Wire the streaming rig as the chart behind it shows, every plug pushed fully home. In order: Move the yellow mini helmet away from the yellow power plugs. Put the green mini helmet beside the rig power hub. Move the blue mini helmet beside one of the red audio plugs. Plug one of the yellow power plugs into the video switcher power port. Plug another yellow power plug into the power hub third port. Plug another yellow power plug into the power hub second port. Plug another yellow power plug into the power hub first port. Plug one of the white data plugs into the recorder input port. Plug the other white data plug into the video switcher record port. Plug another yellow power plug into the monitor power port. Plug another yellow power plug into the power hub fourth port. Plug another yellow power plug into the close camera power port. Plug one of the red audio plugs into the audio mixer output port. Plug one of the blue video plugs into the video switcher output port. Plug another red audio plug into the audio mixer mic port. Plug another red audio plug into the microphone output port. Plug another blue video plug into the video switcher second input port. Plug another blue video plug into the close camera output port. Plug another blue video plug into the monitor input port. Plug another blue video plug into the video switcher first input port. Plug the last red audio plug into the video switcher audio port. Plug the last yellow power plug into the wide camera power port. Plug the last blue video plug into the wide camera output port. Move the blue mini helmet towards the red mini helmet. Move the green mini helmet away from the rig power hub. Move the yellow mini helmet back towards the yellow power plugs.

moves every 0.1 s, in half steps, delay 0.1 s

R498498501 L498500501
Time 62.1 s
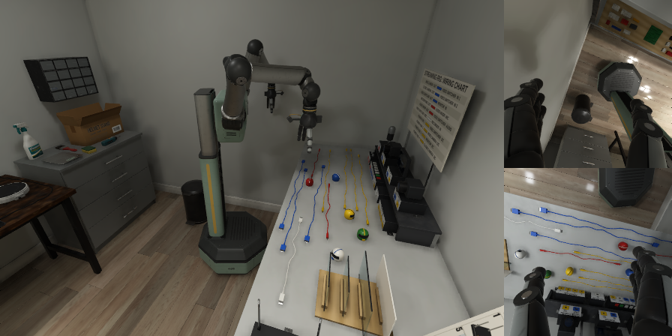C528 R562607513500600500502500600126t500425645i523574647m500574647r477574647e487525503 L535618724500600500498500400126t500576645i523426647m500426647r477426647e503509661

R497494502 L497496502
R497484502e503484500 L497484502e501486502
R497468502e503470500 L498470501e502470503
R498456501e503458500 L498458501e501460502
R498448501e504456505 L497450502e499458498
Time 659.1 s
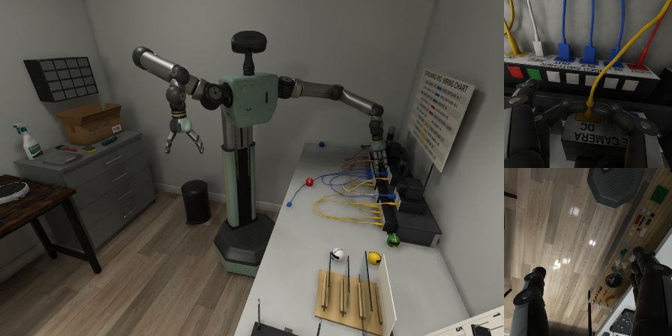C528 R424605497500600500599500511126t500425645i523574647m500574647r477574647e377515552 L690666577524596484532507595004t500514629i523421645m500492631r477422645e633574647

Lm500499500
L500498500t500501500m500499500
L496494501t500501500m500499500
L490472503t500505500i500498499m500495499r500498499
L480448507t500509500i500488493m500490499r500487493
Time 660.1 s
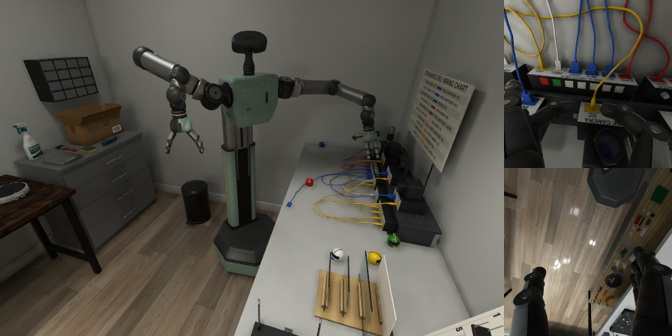C528 R424605497500600500599500511126t500425645i523574647m500574647r477574647e377515553 L673651579524596484533508594032t500526629i523402633m500477630r477403634e630568658

L404494456500508500500
L407498449500514500500
L408500448501520502500i500499499e510508466
L409500449501526502500e510506459
L411500448501532502500e510508459
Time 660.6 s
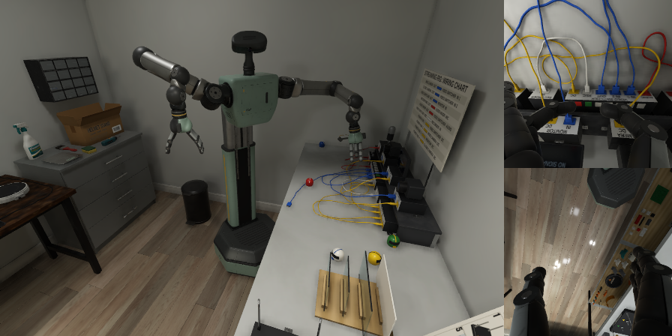C528 R424605497500600500599500511126t500425645i523574647m500574647r477574647e377515552 L647650567522596481545507589032t500526629i523398629m500476630r477398630e631569654

L411500448501536502500e509510454
L413500447500536500500
L413500447500536500500e507506445
L411500448500536500500e506494437
L412500450500536500500e505488435
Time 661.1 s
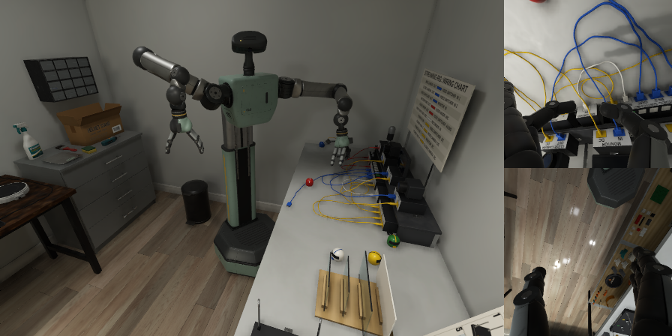C528 R424605497500600500599500511126t500425645i523574647m500574647r477574647e377515552 L623651552515596475572506569032t500526629i523398629m500476630r477398630e634572641

L414500449500536500500e503488432
L413500447500536500500e500486424
L413500447500536500500
L412500450500536500500
L412498450498536501500e486486422
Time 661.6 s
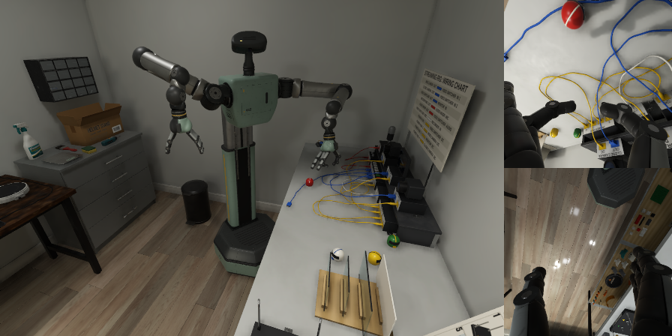C528 R424605497500600500599500511126t500425645i523574647m500574647r477574647e377515553 L598651538507596472591505540032t500526629i523398629m500476630r477398630e634569621

L414500449498536501500e482480420
L414498446500536500500
L414500449500534500500
L415502448498534501500
L422510443498536501500
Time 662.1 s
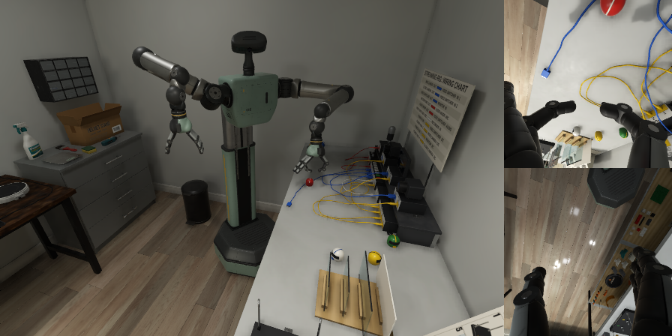C528 R423605497500600500599500511126t500425645i523574647m500574647r477574647e377515553 L574651523497596471600505507032t500526629i523398629m500476630r477398630e628567598

L431520439500536500500
L437540447500536500500
L440560462498536501500
L440572474498536501500
L439572484498532501500
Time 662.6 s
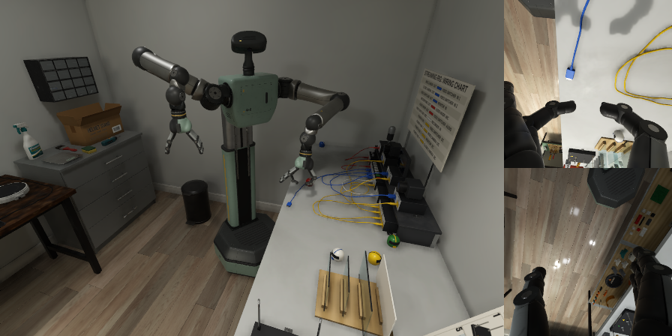C528 R423605496500600500599500511126t500425645i523574647m500574647r477574647e377515553 L555662509487596474596505473032t500526629i523398629m500476630r477398630e616574580

L451570491498522501500
L469566495497512500500
L483556497497506500500
L491544501
L498524501
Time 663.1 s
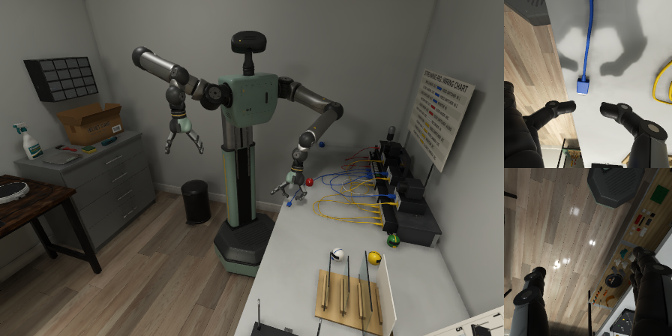C528 R423605497500600500599500511126t500425645i523574647m500574647r477574647e377515553 L545680506484596476591505459032t500526629i523398629m500476630r477398630e608585573

hold
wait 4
L502498503
hold
L501500504
hold
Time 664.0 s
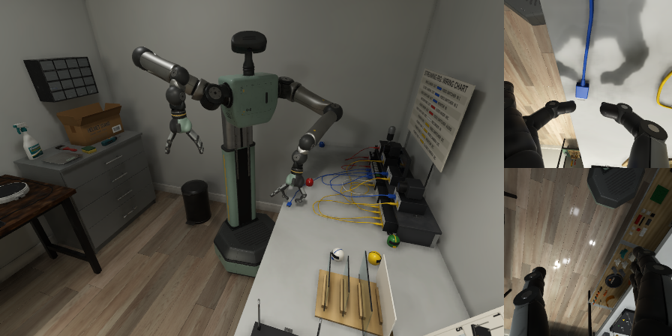C528 R423605497500600500599500511126t500425645i523574647m500574647r477574647e377515553 L545682506484595475591505459032t500526629i523398629m500476630r477398630e607587573

hold
L496508508500502500500
L491520514500504500500
L490528517500506500500
L493530515500506500500
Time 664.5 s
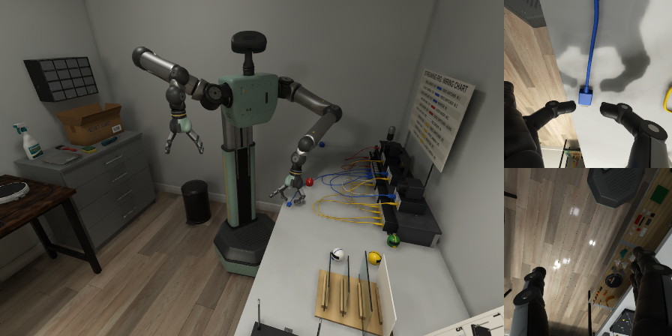C528 R423605497500600500599500511126t500425645i523574647m500574647r477574647e377515553 L543685508483596476590505457032t500526629i523398629m500476630r477398630e607588574

L497526510
L498520504
L500510503
hold
Lt500501502
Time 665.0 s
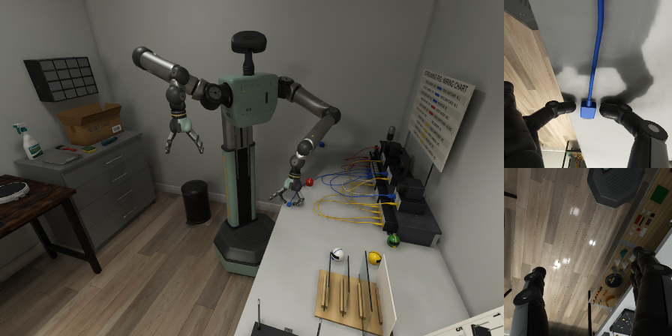C528 R423605497500600500599500511126t500425645i523574647m500574647r477574647e377514553 L543690509483596476589504455031t500525627i523398629m500476630r477398630e606592574

Lm500500501
Lt500500502m500501501
Lt500497502m500504501
hold
Lt500496501m500505500
Lm500505500
Lm500505500
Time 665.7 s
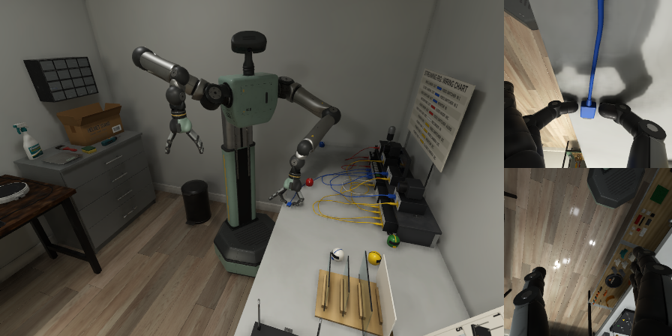C528 R423605497500600500599500511126t500425645i523574647m500574647r477574647e377515552 L543690509483596476589504455025t500523628i523398629m500480630r477398630e606592574

Lt500498501m500505500
L499506506t500497502m500504501
Lm500504501
Lt500497499i500501501m500506497
Lt500489495i500504504m500519488r500504503
Lt500481489i500506505m500529477r500506505
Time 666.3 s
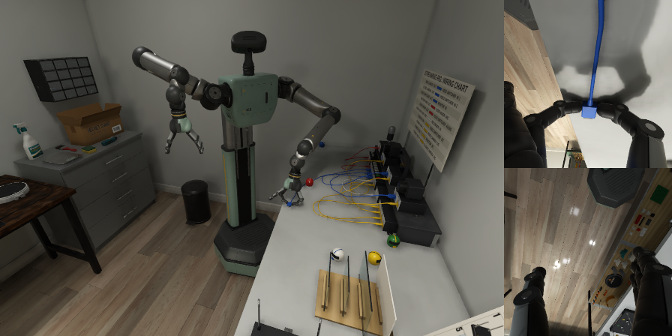C528 R423605497500600500599500511126t500425645i523574647m500574647r477574647e377515553 L543690509483596476589504455018t500521628i523398629m500485631r477398630e606591574

Lt500480488i500506505m500530474r500506505
L499498506t500478488i500506505m500532474r500506505
L499488506i500506505r500506505
L500476503t500479487i500507505r500507505
L500468500t500482489i500506505m500530477r500507504
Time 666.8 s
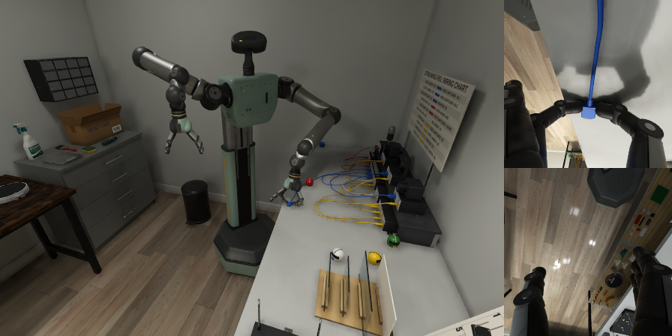C528 R423605497500600500599500511126t500425645i523574647m500574647r477574647e377515553 L542689509483596476589505455015t500519628i523405636m500486630r477406636e606591574

L500462503t500485491i500506504m500526481r500507504
L500462503t500489494i500506504m500522486r500507504
L500474500t500491495i500503502m500518489r500507504
Li500499499r500507504
hold
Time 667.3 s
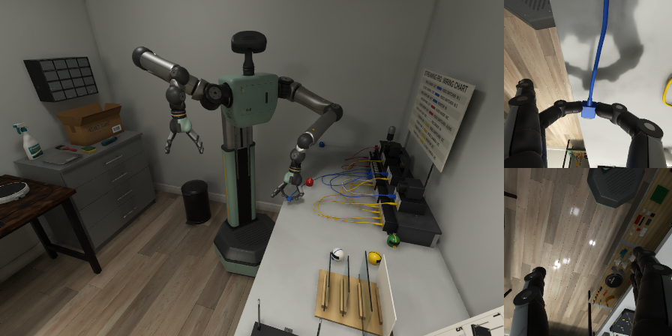C528 R423605497500600500599500511126t500425645i523574647m500574647r477574647e377515553 L542681509483596476589505455015t500519628i523415642m500486631r477416643e608587574

hold
Li500491494r500486491
Li500491494r500481487
Lr500481487
Li500492494r500486489
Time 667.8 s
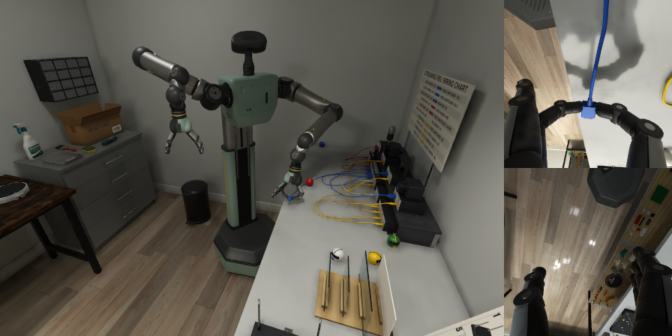C528 R423605497500600500599500511126t500425645i523574647m500574647r477574647e377515553 L542681509483596476589505455015t500519628i523412641m500486631r477411639e608587574

Li500492494
Li500492494
Li500492493
hold
hold
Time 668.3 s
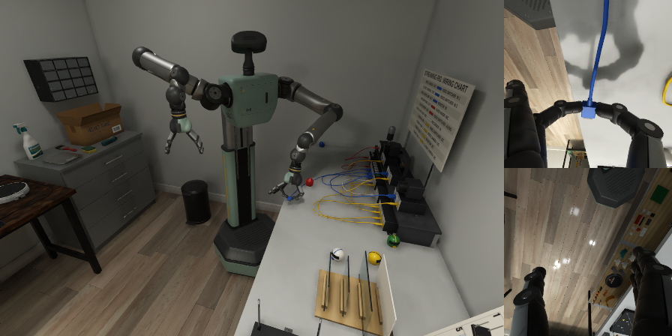C528 R423605497500600500599500511126t500425645i523574647m500574647r477574647e377515553 L542681509483596476589505455015t500519628i523404635m500486631r477397628e608587574

L507474517500498500500
L517452534500496500500e530470521
L539446548500488500500e545464539
L558454560500480500500e554472557
L563460570500474500500e555480569
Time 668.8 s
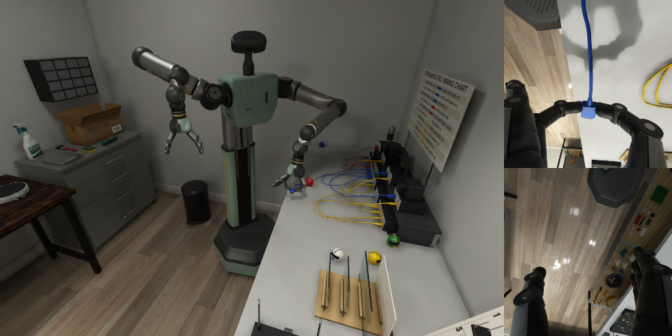C528 R423605497500600500599500511126t500425645i523574647m500574647r477574647e377514553 L548672517484596475592505461015t500519628i523405635m500486631r477397628e614582579

L556468581500472500500e550484573
L535472593500472500500e541484567
L508476600500474500500
L499478604499472498500
L504478601500472500500
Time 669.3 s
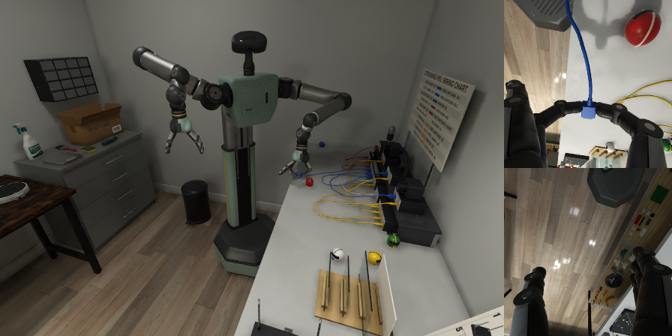C528 R424605497500600500599500511126t500425645i523574647m500574647r477574647e377515553 L558664541491595471599505486015t500519628i523405635m500486631r477397628e626578597

L534472579502472499500
L570466553502472499500
L590470539503472500500
L595478540501474502500e519466612
L593482544500474500500
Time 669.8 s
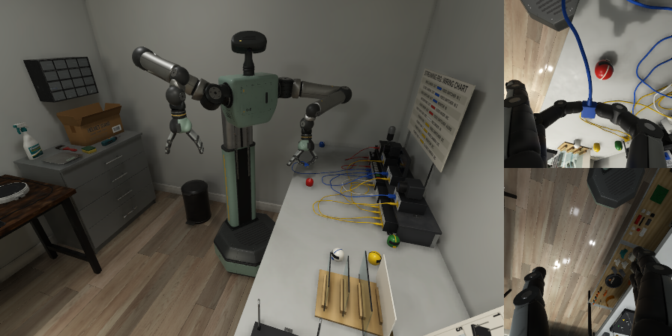C528 R424605497500600500599500511126t500425645i523574647m500574647r477574647e377515552 L574657558499596471599505513015t500519628i523405635m500486631r477397628e633573618

L591484551500472500500
L588486557500472500500
L584488562500472500500
L577490570497472500500
L574492575497472500500
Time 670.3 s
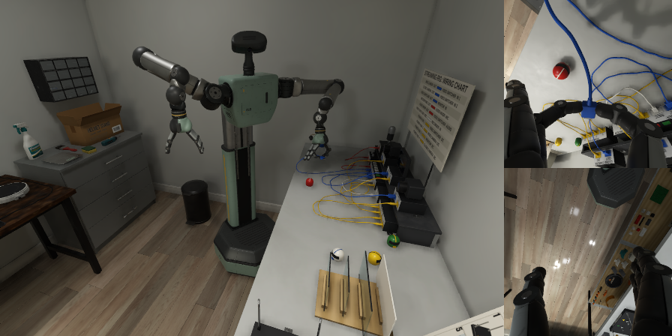C528 R424605497500600500599500511126t500425645i523574647m500574647r477574647e377515552 L599653572506595471592506539015t500519628i523405635m500486631r477397628e632567652

L567492583496472501500
L561494584494472502500
L554494589488472504500e411484633
L548496591485474506500e393486629
L546502588484474504500e392488607
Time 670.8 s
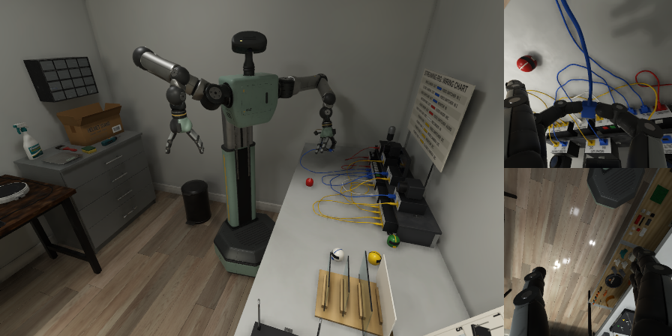C528 R424605497500600500599500511126t500425645i523574647m500574647r477574647e377515552 L617651595512593466578512561015t500519628i523405635m500486631r477397628e615563687

L551506574484474502500e410492577
L571508537490472500500e464502528
L593504499498472497500e526506484
L604502480506472495500e558508454
L604502477510472497500e570508443
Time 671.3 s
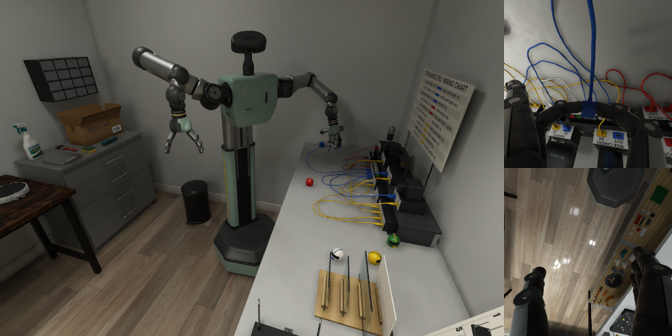C528 R423605497500600500599500511126t500425645i523574647m500574647r477574647e377515552 L637652605521590463561518578015t500519628i523405635m500486631r477397628e600562701

L601502479512472499500e569506435
L600500482513474498500e566506430
L600500482513478498500e559508425
L602504481512484499500
L598516482510490500500
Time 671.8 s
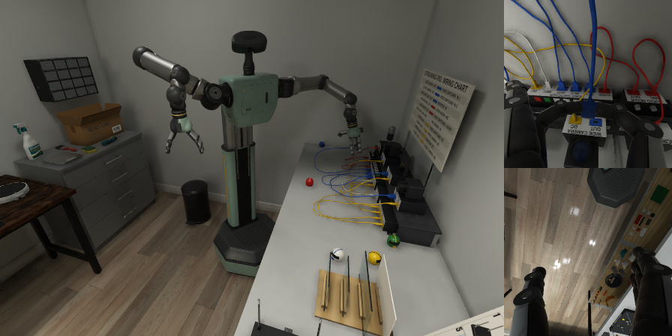C528 R424605497500600500599500511126t500425645i523574647m500574647r477574647e377515552 L666654600528594479541508591015t500519628i523405635m500486631r477397628e618564684

L589528483507496503500
L568540488
L544548493502500499500
L526540496
L518528497
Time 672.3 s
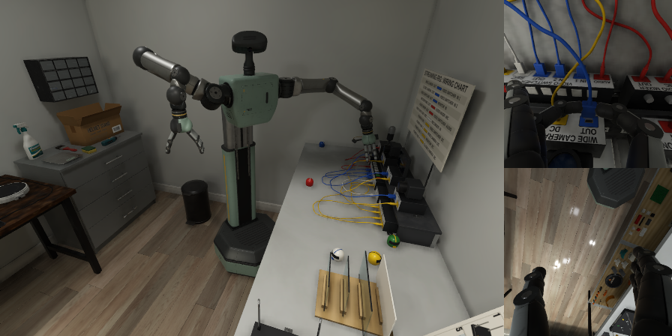C528 R424605497500600500599500511126t500425645i523574647m500574647r477574647e377515552 L685664596527595484538505592015t500519628i523405635m500486631r477397628e627566666

L507512500
L500502500
hold
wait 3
L496498501
hold
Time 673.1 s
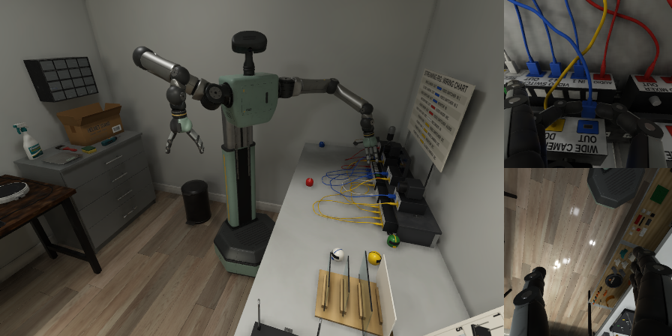C528 R424605497500600500599500511126t500425645i523574647m500574647r477574647e377515552 L687667595528595484538505592015t500519628i523405635m500486631r477397628e629567663

hold
hold
L510494497
L524492495500502500500
L523492494
L514496495
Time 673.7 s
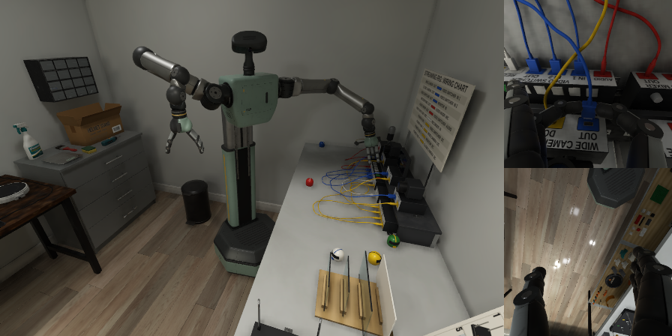C528 R424605497500600500599500511126t500425645i523574647m500574647r477574647e377515552 L690666594528595484539505592015t500519628i523405635m500486631r477397628e629567662

L506496498
hold
hold
L498498501
hold
L500500500502498499500
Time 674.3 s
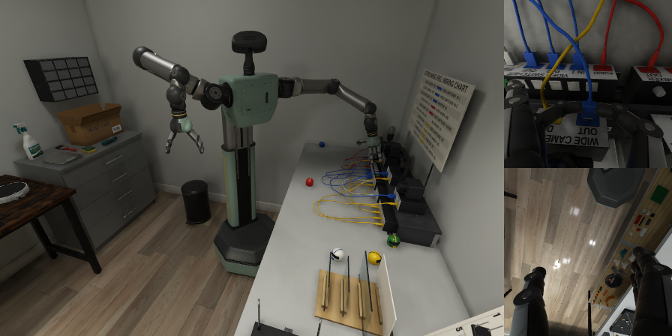C528 R424605497500600500599500511126t500425645i523574647m500574647r477574647e377515552 L692666594527595483539505592015t500519628i523405635m500486631r477397628e630567660

L501500502
L503498500
L502498499
L502498499
L504498499
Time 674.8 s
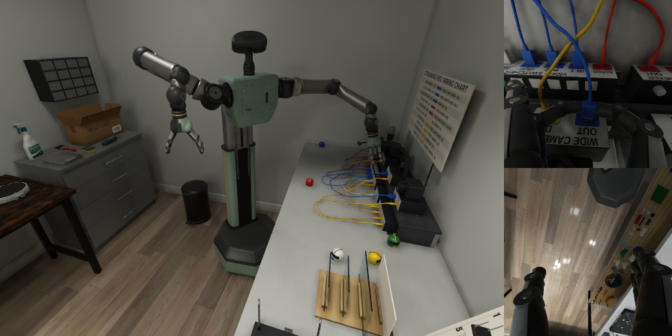C528 R424605497500600500599500511126t500425645i523574647m500574647r477574647e377515552 L693666593528595484538504592015t500519628i523405635m500486631r477397628e630568659

L504496499
L502496499
L502496499
hold
hold
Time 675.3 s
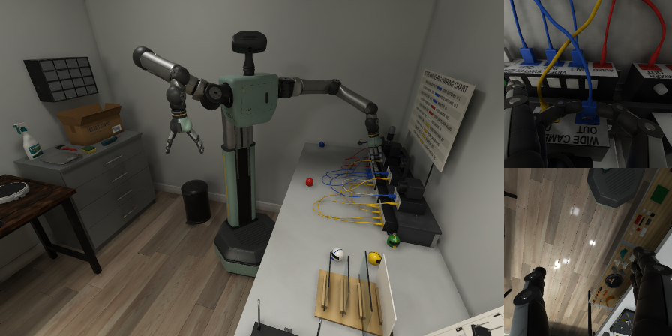C528 R424605497500600500599500511126t500425645i523574647m500574647r477574647e377515552 L694666593528595485538504592015t500519628i523405635m500486631r477397628e630568658

L499498498
L497498500
L499498498
hold
L502496499
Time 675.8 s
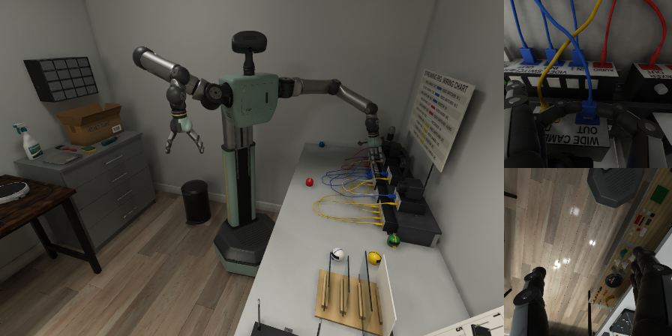C528 R424605497500600500599500511126t500425645i523574647m500574647r477574647e377515552 L694666593528595485538504592015t500519628i523405635m500486631r477397628e630568658

hold
hold
L502498499
hold
hold
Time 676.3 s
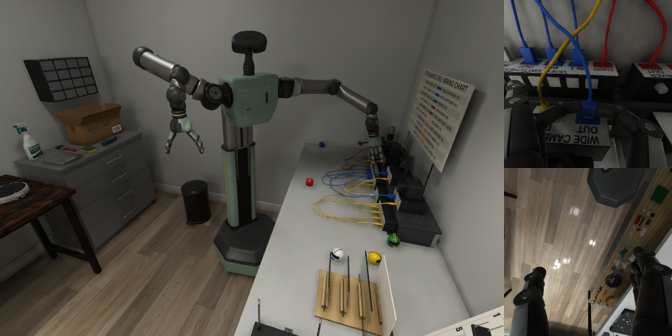C528 R424605497500600500599500511126t500425645i523574647m500574647r477574647e377515552 L694666593528595485538504592015t500519628i523405635m500486631r477397628e630568658

L497498500497498500500
L493498500496496501500
hold
hold
L500498500
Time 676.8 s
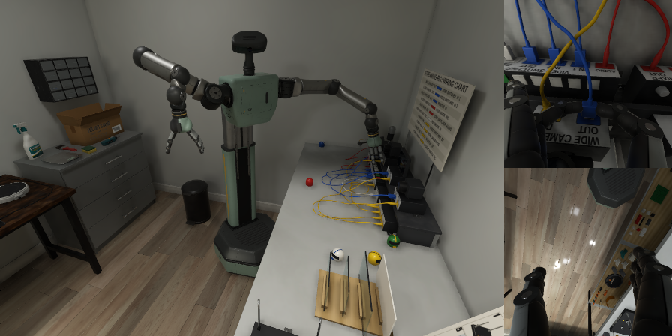C528 R424605497500600500599500511126t500425645i523574647m500574647r477574647e377515552 L693666593528595483536506593015t500519628i523405635m500486631r477397628e630568659

L502498499
L504498499
hold
L503498498
hold
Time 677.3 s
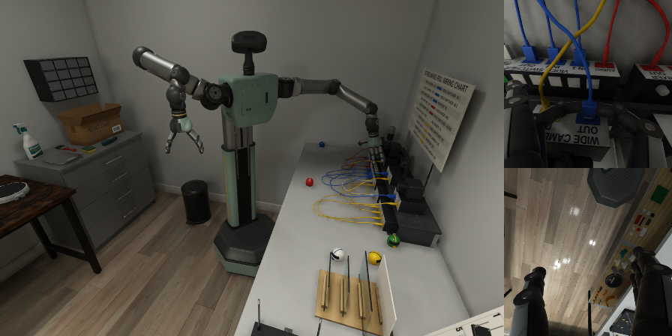C528 R424605497500600500599500511126t500425645i523574647m500574647r477574647e377515552 L694666593528595483536506593015t500519628i523405635m500486631r477397628e630568658

hold
L504496499
L506496498
L508498497
L509498496
L514498495
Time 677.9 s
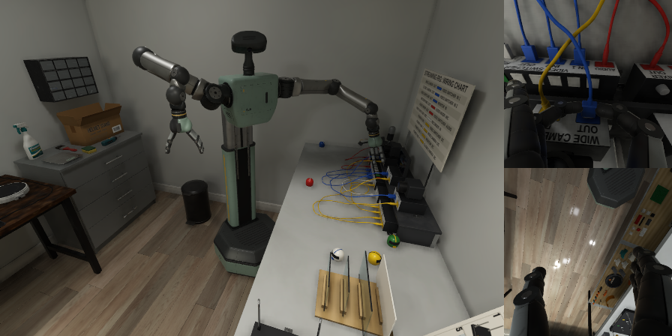C528 R423605497500600500599500511126t500425645i523574647m500574647r477574647e377515552 L694666593528595484537505593015t500519628i523405635m500486630r477397628e630568658

L515498494
L515498494
L515498494
L515498494
Li500492493
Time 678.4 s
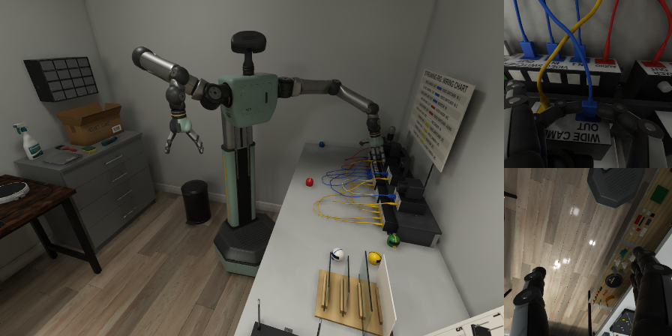C528 R423605497500600500599500511126t500425645i523574647m500574647r477574647e377515552 L696666592528595484536506593015t500519628i523405635m500486630r477397628e631568656

hold
Li500492493
L508498497r500500501
L502498499i500497497r500502502
Lr500503503
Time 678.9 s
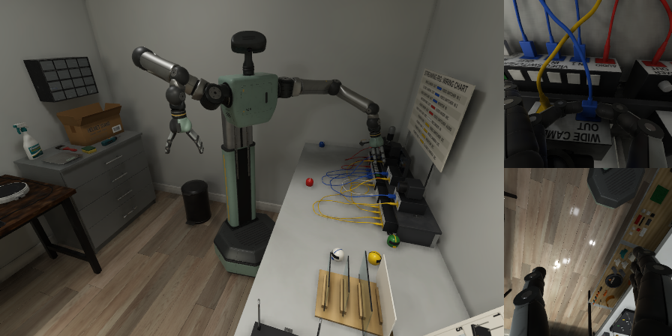C528 R423605497500600500599500511126t500425645i523574647m500574647r477574647e377515552 L696666592528595483537506593015t500519628i523398630m500486630r477396628e631568656

hold
hold
L502498499t500492496m500514492r500499499
L499498498500500500500t500497499i500499499m500505498r500499499
Lt500501500m500500501
Li500499499m500499500
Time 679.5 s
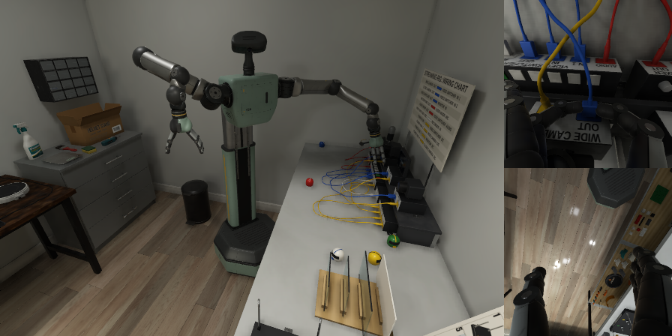C528 R424605497500600500599500511126t500425645i523574647m500574647r477574647e377515552 L695666592528594483537505593016t500520628i523400632m500486630r477397629e631568657

Lt500501500
L497494500t500501500m500499499r500501501
L488472504t500503500m500497500
L476450508
L456442514m500497500
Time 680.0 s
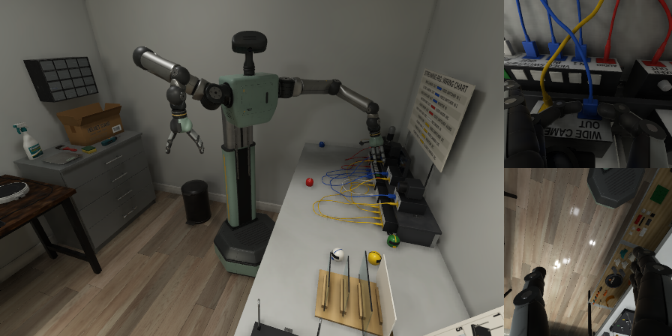C528 R424605497500600500599500511126t500425645i523574647m500574647r477574647e377515552 L695664592528594483537506593020t500522628i523401633m500484631r477397629e630567658

L436446521t500500501i500497497m500497500
L433454523t500498501
L442466519i500496496
L467480512i500496496
Li500497498
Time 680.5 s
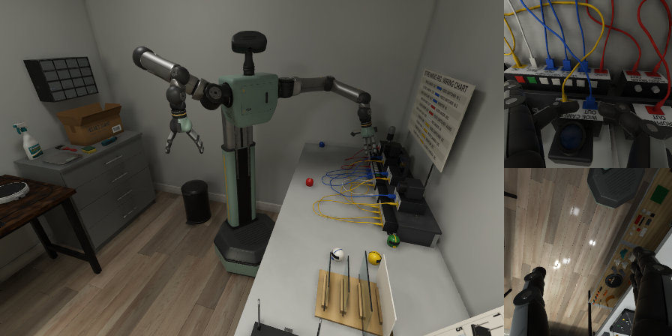C528 R424605497500600500599500511126t500425645i523574647m500574647r477574647e377515552 L680651597529594483537506593024t500522629i523402633m500480631r477398629e625564672

hold
Li500496496
hold
L497498502t500506507i500502501m500494506r500503503
Lt500523516i500511508m500477515r500512509
